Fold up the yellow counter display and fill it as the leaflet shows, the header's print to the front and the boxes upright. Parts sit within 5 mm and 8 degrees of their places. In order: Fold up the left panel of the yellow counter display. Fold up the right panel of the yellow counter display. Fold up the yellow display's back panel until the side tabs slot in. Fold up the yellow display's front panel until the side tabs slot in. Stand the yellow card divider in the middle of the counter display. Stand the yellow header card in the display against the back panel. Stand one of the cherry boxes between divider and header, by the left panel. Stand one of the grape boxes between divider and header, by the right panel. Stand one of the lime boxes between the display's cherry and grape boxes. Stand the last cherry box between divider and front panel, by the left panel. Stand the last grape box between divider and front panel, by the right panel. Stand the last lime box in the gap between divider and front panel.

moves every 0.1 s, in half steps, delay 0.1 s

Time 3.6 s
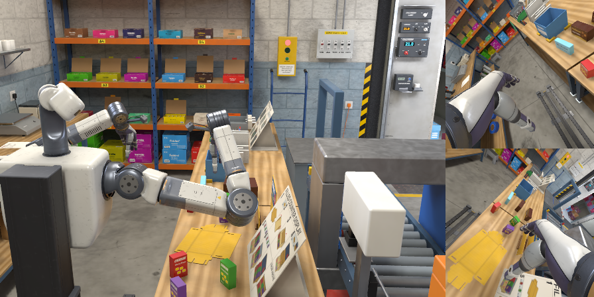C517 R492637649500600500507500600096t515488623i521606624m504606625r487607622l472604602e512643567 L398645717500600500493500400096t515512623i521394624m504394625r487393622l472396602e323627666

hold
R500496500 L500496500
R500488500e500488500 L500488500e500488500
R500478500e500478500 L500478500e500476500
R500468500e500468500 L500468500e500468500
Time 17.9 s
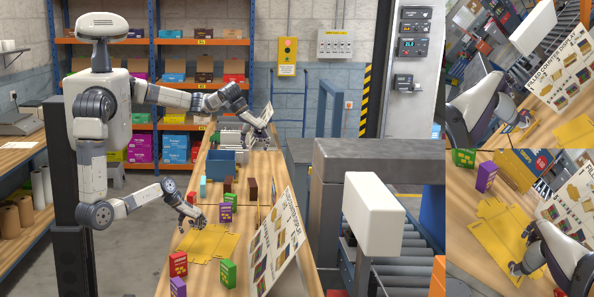C517 R468711654500600500600500508035t516510616i516576608m506544574r490540566l478539560e393657585 L527623650502600498408502540036t516489616i515420614m506456574r490460566l479461560e472599736

R500524500t500507498i501494498m500499499r500500499l501501499e504500499 L475592534499536499500t500499495i500500496m500501500r500500501l501500500
Rt500502498i500499500m500499500r500500501l501500500 L474592533499536499500t500495495i501504496m500500499r500500499l500500499
Rt499502499i500496498m500500499r500500499l500500499 L475590531499536499500t500489493i501510496m500500498r500499498l500500498
Rt500509496i501492498m500500497r500500497l500500498 L474590533500538500500t499502500i499499500m500500501r500500501l500500501
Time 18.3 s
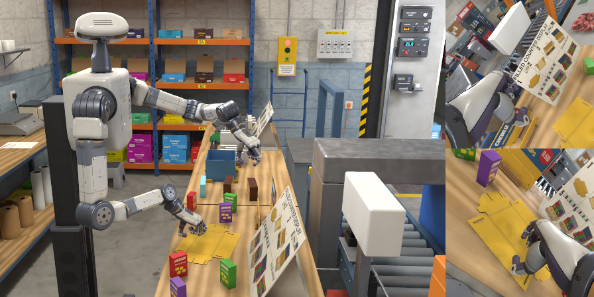C517 R468715654500600500600500508026t516518609i517574607m506543574r490540566l479539560e393657585 L521643657502600497423503563026t516482610i516424612m506456573r490460565l479461559e463609748

Rt499498500i500499500m500501500r499500500l500501500 L471588536499538499500t500498500i500503498m500500499r500500499l500500499
Rt500503498i500498500m500500499r500500499l500500499 L468584539499536499500t501507498i500493496m500500502r500500502l500500502
Rt500495499i499507501m500500502r500500502l500500502 L467588543499538499500t500507499i499494498r500500501
Ri499505501 L467584543497538500500e471510533
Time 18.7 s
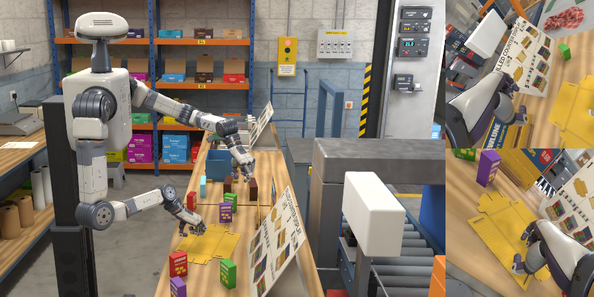C517 R468715654500600500600500508022t516521607i517571607m506544573r490540565l479539558e393657585 L514662664502600496444504582024t516480609i516426609m506456573r490460565l479461559e455614757

L467582543499538499500i499496501
L465582544499538499500
L465584544499538499500
L467582543499536499500
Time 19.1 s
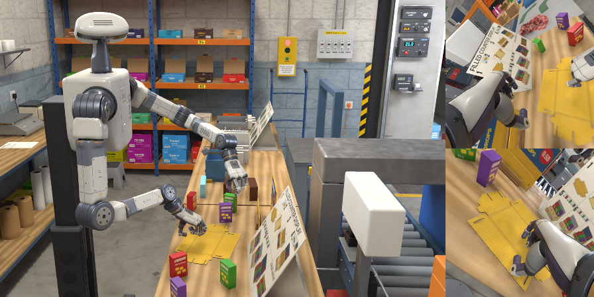C517 R468715654500600500600500508027t516518606i516576608m506544574r490540566l478539560e393657585 L507680674501600494469506595033t515486609i515420610m506456574r490460566l478461560e449617761

L471584536499534499500
L478588529499530499500
L485588519501518499500
L492582509501506499500
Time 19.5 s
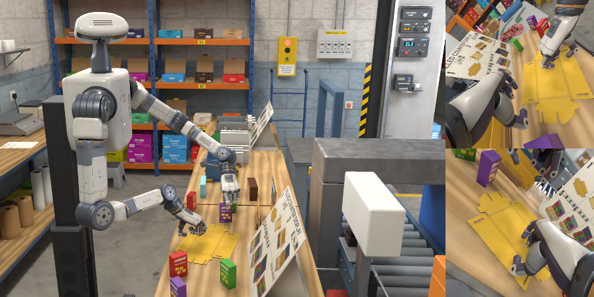C517 R468715654500600500600500508027t516518606i516576608m506544574r490540566l478539560e393657585 L501699681500600493491507599033t515486609i515420610m506456574r490460566l478461560e445625758

L497568503
L499552501
L500528500
L499512499
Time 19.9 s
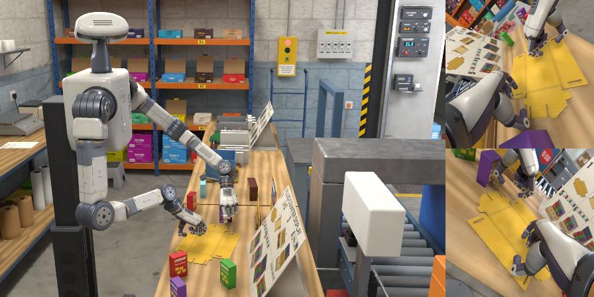C517 R468715654500600500600500508027t516518606i516576608m506544574r490540566l478539560e393657585 L500712682501600493492507599033t515486609i515420610m506456574r490460566l478461560e443630753

L501502499
hold
hold
R497514500
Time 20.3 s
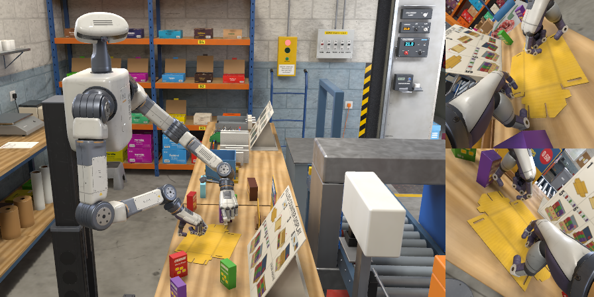C517 R468715654500600500600500508027t516518606i516576608m506544574r490540566l478539560e393657585 L500713682501600493492507599033t515486609i515420610m506456574r490460566l478461560e443630753

R496526499
R496526499
R499522499
R500518500
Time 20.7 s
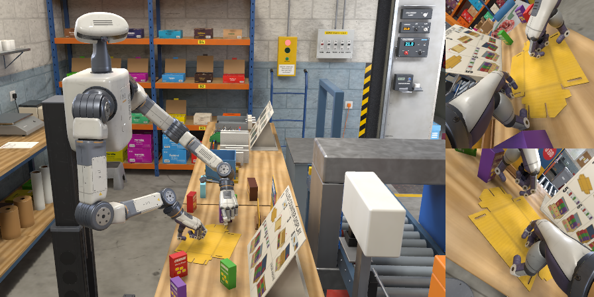C517 R467720654500600500600500508027t516518606i516576608m506544574r490540566l478539560e393658586 L500713682501600493492507599033t515486609i515420610m506456574r490460566l478461560e443630753

R500514500
R501508501
R500506500
R498504493
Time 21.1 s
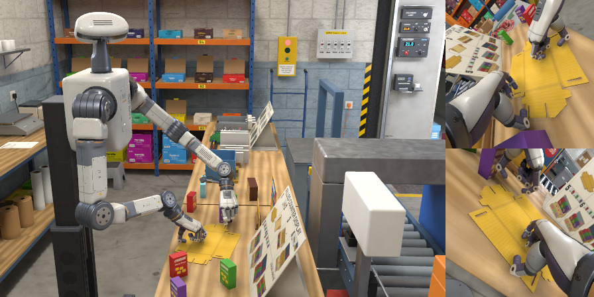C517 R467722654500600500600500508027t516518606i516575607m506544574r490540566l478539560e393658586 L500713682501600493492507599033t515486609i515420610m506456574r490460566l478461560e443630753

R496504485
R494504477
R493504473
R491504475
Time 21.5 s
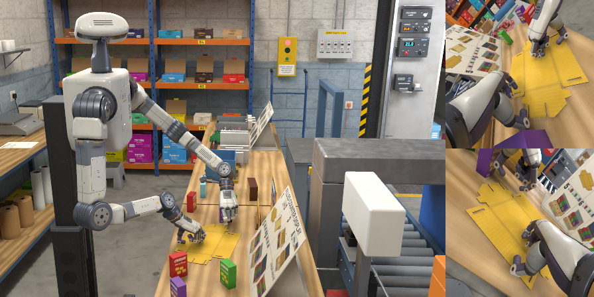C517 R467722650500600500600500508027t516518606i516576607m506544574r490540566l478539560e391657583 L500713682501600493492507599033t515486609i515420610m506456574r490460566l478461560e443630753

R494504480t501500501
R497510492i500501501
R500514500
R501516501
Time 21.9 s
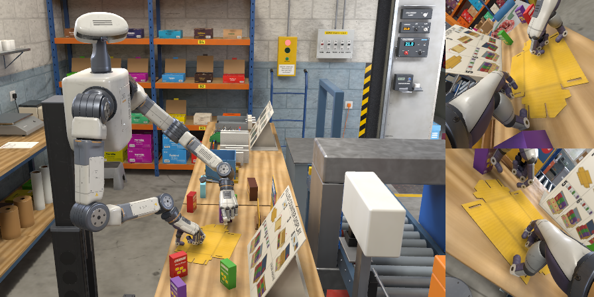C517 R466722648501600500600499508026t516518606i516576607m506544574r490540566l478539560e391657582 L500713682501600493492507599033t515486609i515420610m506456574r490460566l478461560e443630753

hold
hold
R501498499i500501502
R501482499e504498490
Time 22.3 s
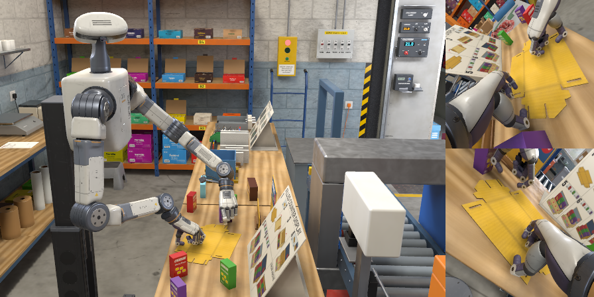C517 R466722648500600500600500508027t516518607i516576608m506544574r490540566l478539560e391657582 L500713682501600493492507599033t515486609i515420610m506456574r490460566l478461560e443630753

R503468500500500500500
R500464500t500500499i500499499
R497474500
R499488499
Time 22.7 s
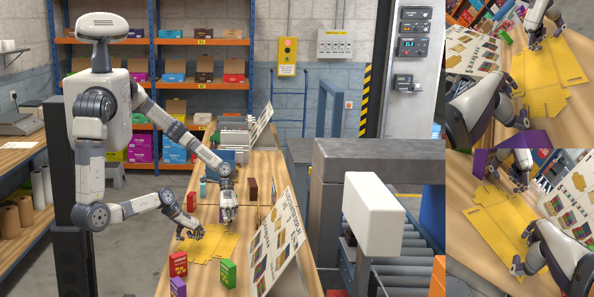C517 R466716649500600500600500508027t517518606i516576608m506544574r490540566l478539560e391656580 L500713682501600493492507599033t515486609i515420610m506456574r490460566l478461560e443630753

hold
R501500501
hold
hold
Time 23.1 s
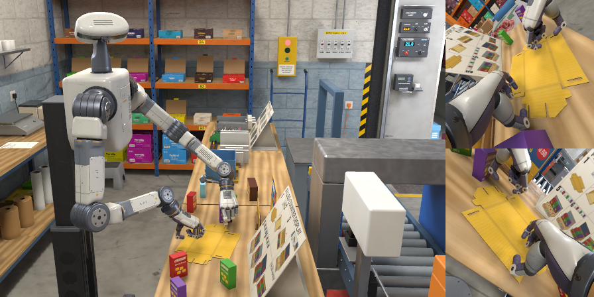C517 R466715649500600500600500508027t517518606i516576608m506544574r490540566l478539560e391656580 L500713682501600493492507599033t515486609i515420610m506456574r490460566l478461560e443630753

R504500501t499495504i499506505
R509500506t499491512i499514516
R511500508t499481517i499525516
R511500508t499476513i500520510
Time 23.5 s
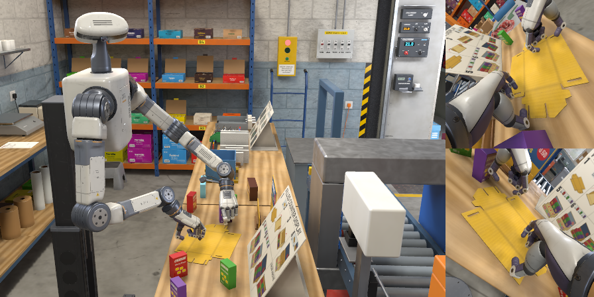C517 R467715650500600500600500508044t516509618i515592623m506544574r490540566l478539560e392657581 L500713682501600493492507599033t515486609i515420610m506456574r490460566l478461560e443630753

R513500507t500480505
R513502507i500505499
R511502508t499495499i500503499
R510500507
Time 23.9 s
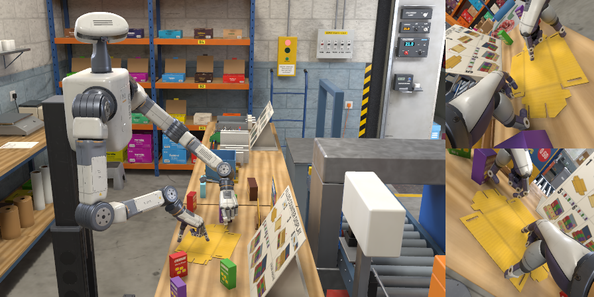C517 R470715651500600500600500508070t516489623i515604624m506544574r490540566l478539560e394657584 L500713682501600493492507599033t515486609i515420610m506456574r490460566l478461560e443630753

R510500507t499499500
R511500506
R511500506
R509500506
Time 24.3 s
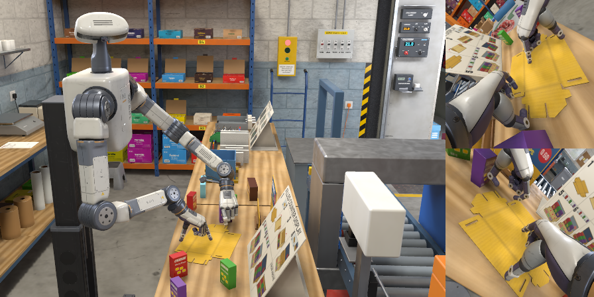C517 R472715653500600500600500508072t515488623i515606624m506544574r490540566l478539560e396657585 L500713682501600493492507599033t515486609i515420610m506456574r490460566l478461560e443630753

R506502506
R507502504
R506504503
R501508501
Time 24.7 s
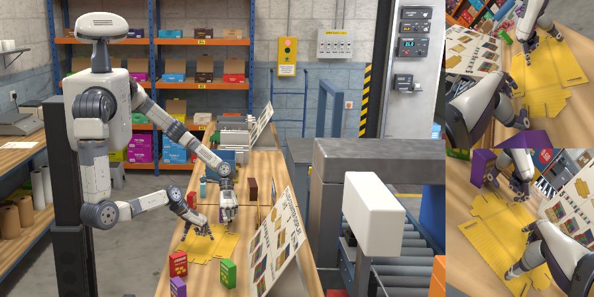C517 R474716653500600500600500508072t515488623i515606624m506544574r490540566l478539560e397657586 L500713682501600493492507599033t515486609i515420610m506456574r490460566l478461560e443630753

R500512500
R500512500
R500510500
R499508499
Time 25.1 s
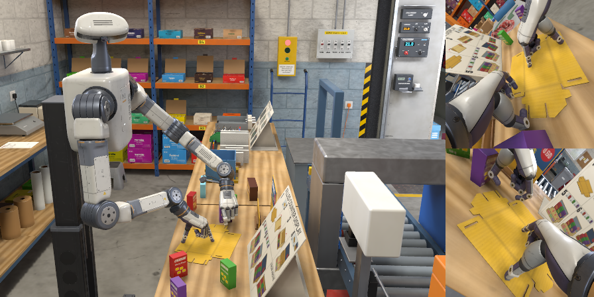C517 R474718654500600500600500508072t515488623i515606624m506544574r490540566l478539560e397658587 L500713682501600493492507599033t515486609i515420610m506456574r490460566l478461560e443630753

R498506493t501500500
R496506487
R494506483
R494506480
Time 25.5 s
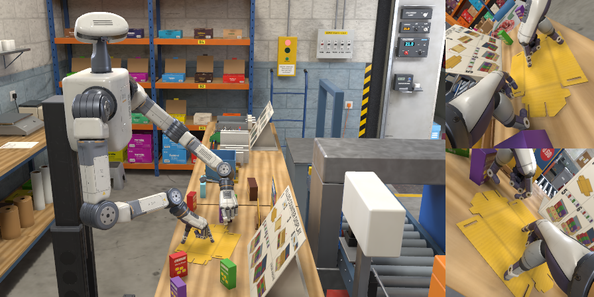C517 R473718652500600500600500508072t516487623i515606624m506544574r490540566l478539560e396657585 L500713682501600493492507599033t515486609i515420610m506456574r490460566l478461560e443630753

R493506479
R493504482t499501500
R496500490t498501500i500499500
R499496499
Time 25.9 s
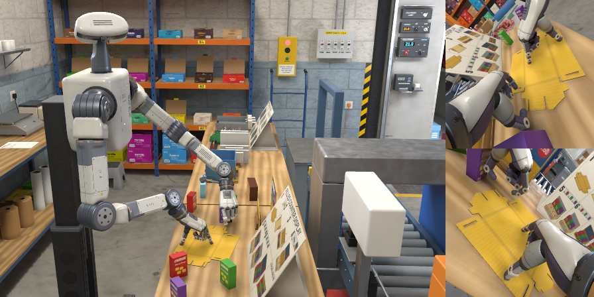C517 R472718649500600500600500508072t516488623i515606624m506544574r490540566l478539560e395657583 L500713682501600493492507599033t515486609i515420610m506456574r490460566l478461560e443630753

R500488503e506498494
R500482503
R500486500t501500500
R500492500i500501500
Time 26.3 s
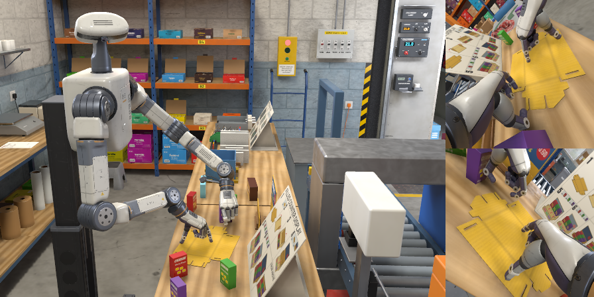C517 R472715649500600500600500508071t514488623i515605624m506544574r490540566l478539560e396657582 L500713682501600493492507599033t515486609i515420610m506456574r490460566l478461560e443630753

hold
hold
hold
R496502499t500509502i500494502
R493502499t500515502i500488502
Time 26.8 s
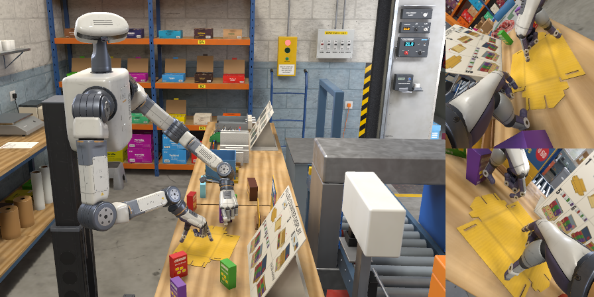C517 R472715649500600500600500508071t515488623i515606624m506544574r490540566l478539560e396657582 L500713682501600493492507599033t515486609i515420610m506456574r490460566l478461560e443630753

R493500499
R493500499i500488497
R493502499i500490492
R492502500i500487484
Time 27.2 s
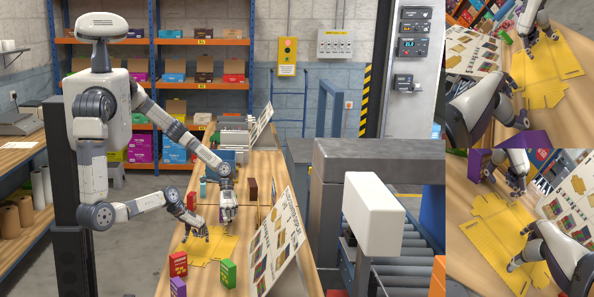C517 R471715649500600500600500508048t516504627i515590624m506544574r490540566l478539560e394657581 L500713682501600493492507599033t515486609i515420610m506456574r490460566l478461560e443630753

R492500500t499487498i500489485
R493500499t500499500i500497499l500500499
R493502499t500517499i501492501m500500498r500500498l500500498
R492502500t500507499i501498497m500500501r500500501l501500500
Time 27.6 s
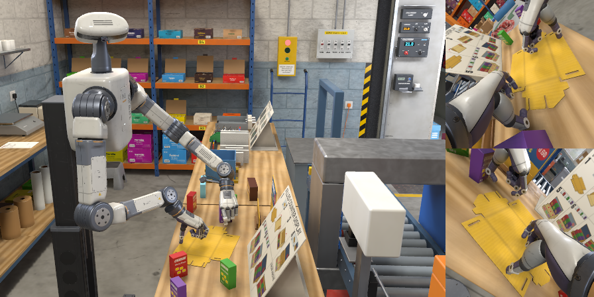C517 R469715649500600500600500508047t515499626i515579613m506544574r490540566l478539560e393656581 L500713682501600493492507599033t515486609i515420610m506456574r490460566l478461560e443630753

R492502500t500503495i501500493m500500501r500500501
R493502499t501501489i500503495m500500501r500500501
R493500499t501509482i500501499
R493500499t500512488i500497500
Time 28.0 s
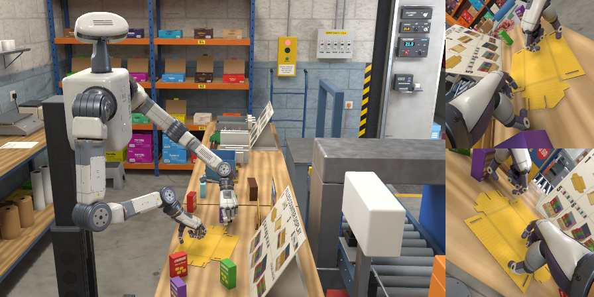C517 R467716649500600500600500508035t516510619i516577607m506544574r490540566l479539560e392656581 L500713682501600493492507599033t515486609i515420610m506456574r490460566l478461560e443630753

R494502500t500512501i502488497m500500498r500500498l500500498
R494502500t499496503i499500500m501500500r499500500l499500500
R494500500t500498496i499503501m500500501r500500501l499500500
R496500499t500496493m500500501r500500501l500500501
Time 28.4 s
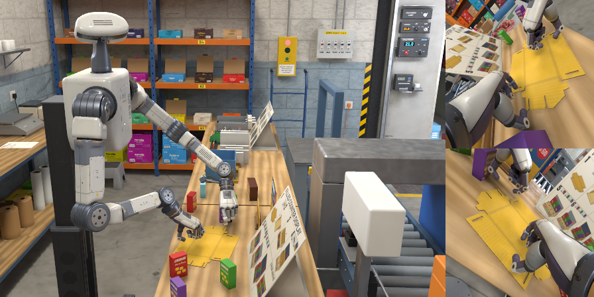C517 R466716648500600500600500508024t516518614i517571606m506544574r490540565l478539559e391656580 L500713682501600493492507599033t515486609i515420610m506456574r490460566l478461560e443630753

Rt500500494
Rt499499500i500498499
Rt500501500i500500499
Rt500501500i500501500
R500502500
R499510501
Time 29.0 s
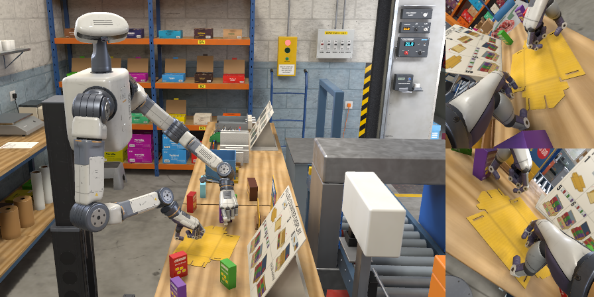C517 R466716648500600500600500508027t516517607i516576607m506544574r490540566l479539560e391656580 L500713682501600493492507599033t515486609i515420610m506456574r490460566l478461560e443630753

R497520500
R499524499
R500522500
R501518501
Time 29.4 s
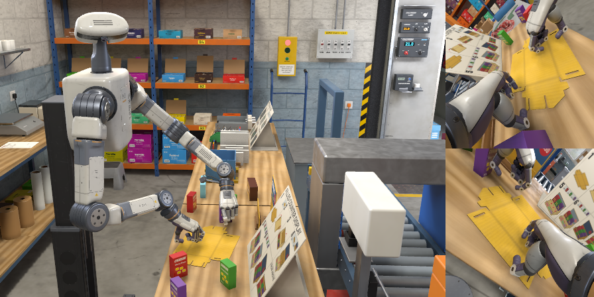C517 R465720648500600500600500508027t516518607i516576608m506544574r490540566l479539560e390656581 L500713682501600493492507599033t515486609i515420610m506456574r490460566l478461560e443630753

R501514501
R500516500
R499518499
Rt501500500i500500501
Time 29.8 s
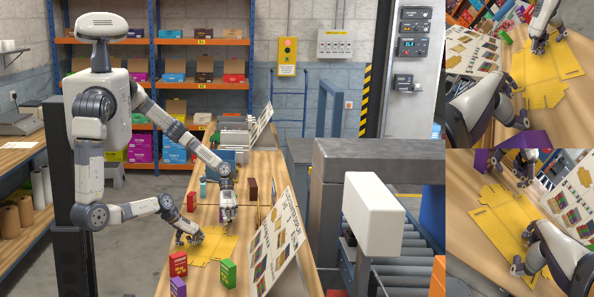C517 R465722649500600501600500508027t515518606i516576607m506544574r490540566l479539560e390656582 L500713682501600493492507599033t515486609i515420610m506456574r490460566l478461560e443630753

R500518497
hold
hold
L497522500
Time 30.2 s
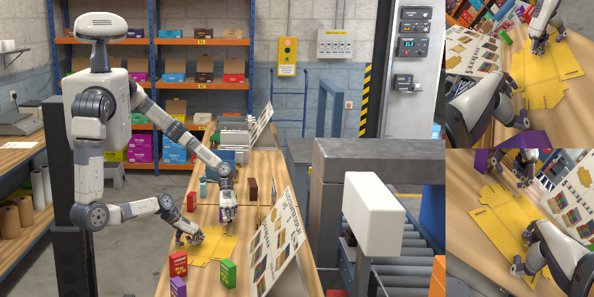C517 R465722649500600501600500508027t515518606i516576607m506544574r490540566l479539560e390657582 L500713682501600493492507599033t515486609i515420610m506456574r490460566l478461560e443630753

L494542500e498512484
Rt502499501 L496542499
Ri500499502 L501528499
L503518500
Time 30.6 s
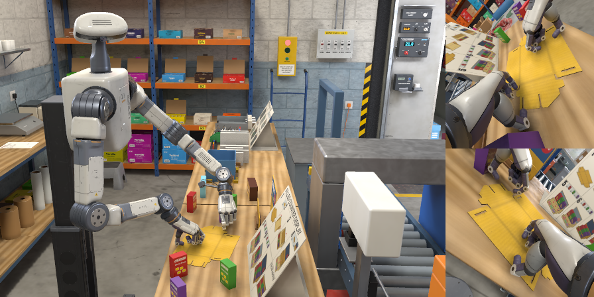C517 R465722649500600501600500508027t515518606i516576607m506544574r490540566l479539560e390657582 L499720681501600493492507599033t515486609i515420610m506456574r490460566l478461560e443633749

L501512499
Ri500500502 L503506497
L501504496
L500502492
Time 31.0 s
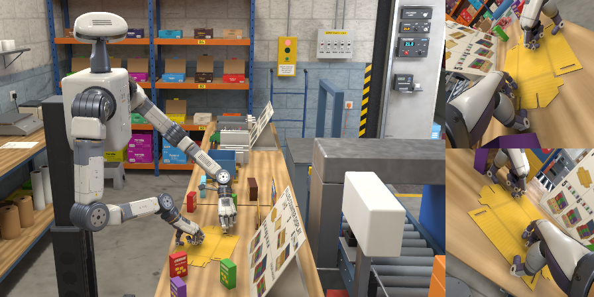C517 R466722649501600501600499508027t516518607i516576607m506544574r490540566l479539560e390657582 L499721681501600493492507599033t515486609i515420610m506456574r490460566l478461560e443634748

Rt503500500 L498502487
L498500487
L500496489t501498499
L500492492t502497499
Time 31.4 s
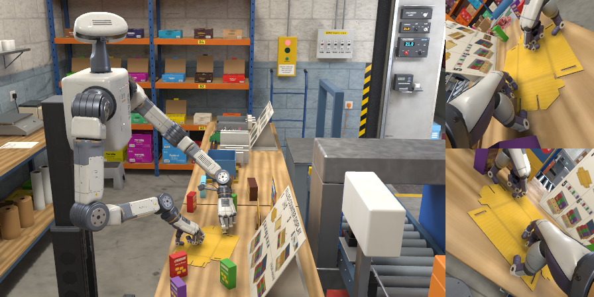C517 R466722649501600501600499508026t516518606i516575607m506544574r490540566l479539560e390657582 L498721680501600494492506599035t514489610i515420610m506456574r490460566l478461560e443634748

L500486492
Ri500502502 L498480490t503496498
L497476486t503496498
L497470483499498501500t503495498
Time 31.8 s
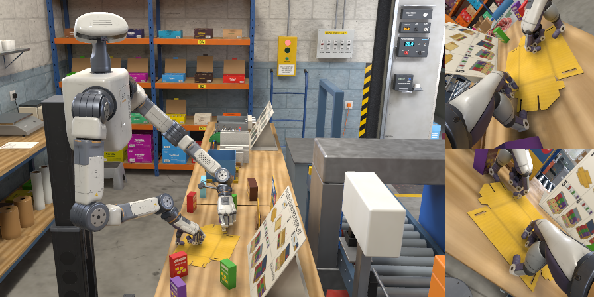C517 R466722649501600501600499508026t517518606i516575607m506544574r490540566l479539560e390657582 L498718680501600494492506600035t514488610i515420610m506456574r490460566l478461560e443632751

L497468477
Rt501499501i500503503 L495472473t504495497
L494476472
Rt500498501i499503503 L493482473t503495498
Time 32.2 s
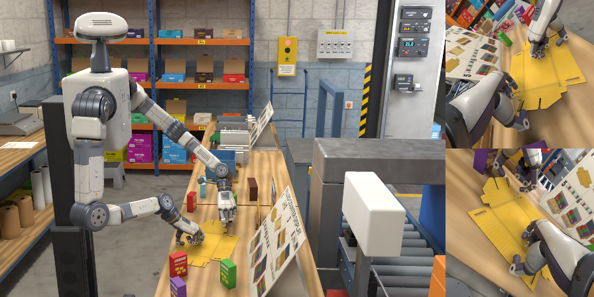C517 R466722649501600501600499508026t517518606i516575607m506544574r490540566l479539560e390657582 L498711677501600494492506599034t515487609i515420610m506456574r490460566l478461560e444629753

L494488477
Ri499504502 L498490493
L503494511
Ri499505502 L510516532t501499501
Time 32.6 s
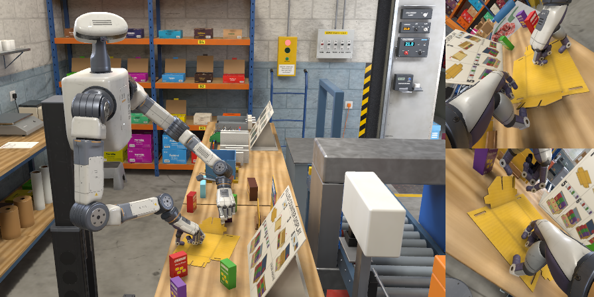C517 R466722649501600501600499508026t517518606i516575607m506544574r490540566l479539560e390657582 L497708675501600494492506599030t517483607i515420610m506456574r490460566l478461560e445628754

L513540541t499502502
Rt499498501 L510554530t498503502e496516485
Rt499497501 L506552511t498503501e500516477
L503534503
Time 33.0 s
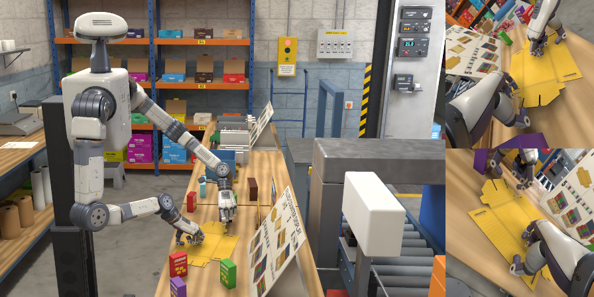C517 R466722649501600501600499508026t516519606i516575607m506544574r490540566l479539560e390657582 L499716681501600493492507599031t516485609i515420610m506456574r490460566l478461560e443632752

Ri499505503 L503516500
hold
hold
hold
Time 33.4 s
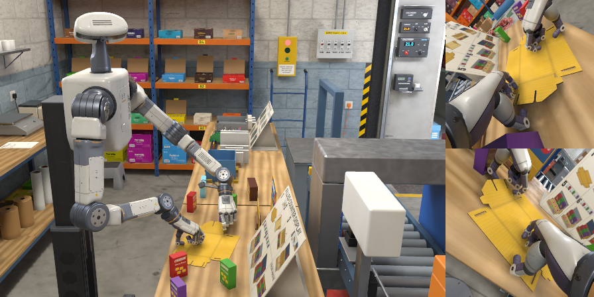C517 R466722649501600501600499508026t516518607i516575607m506544574r490540566l479539560e390657582 L499719682501600493491507599033t515486609i515420610m506456574r490460566l478461560e443632750

hold
Rt500497500
L504504501
Rt500496500i499506502
L503502500
hold
Rt500496501
Ri499505503 L503502497
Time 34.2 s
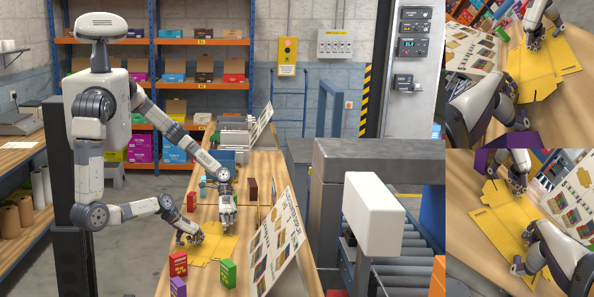C517 R466722649501600501600499508026t516518606i516576607m506544574r490540566l479539560e390657582 L499719682501600493491507599033t515486609i515420610m506456574r490460566l478461560e443632750

L500504483
L494502469500502500500
L493492470
Rt501496501 L496478482
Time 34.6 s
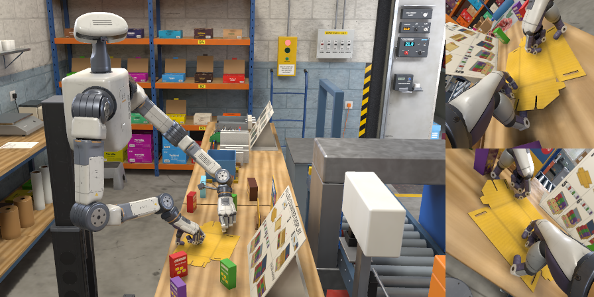C517 R466722649501600501600499508026t516518606i516576608m506544574r490540566l479539560e390657582 L498719677501600493492507599033t515486609i515420610m506456574r490460566l478461560e444633749

L493466482497500500500
L487458473496500501500
Rt501495501 L483458461496500501500
L481466451497500500500
